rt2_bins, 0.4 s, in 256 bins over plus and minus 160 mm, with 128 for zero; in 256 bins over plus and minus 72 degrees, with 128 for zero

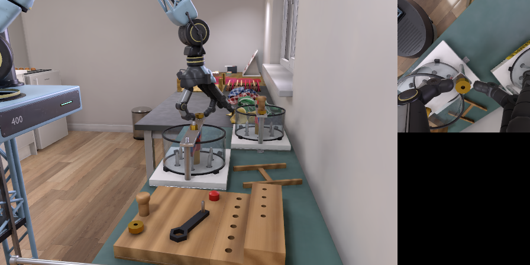R 543 344 142, 5 3 -100, 67 74 6, 39, tips 0 -33 158, 30 124 157, 0 30 160, -30 120 161. Camera 731 -689 406, -18 94 -29, 98 18 -1

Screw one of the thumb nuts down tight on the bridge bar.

0 127 128 128 128 128 201 190 128 128 128 128 128 128 128 128 128 128 128 128
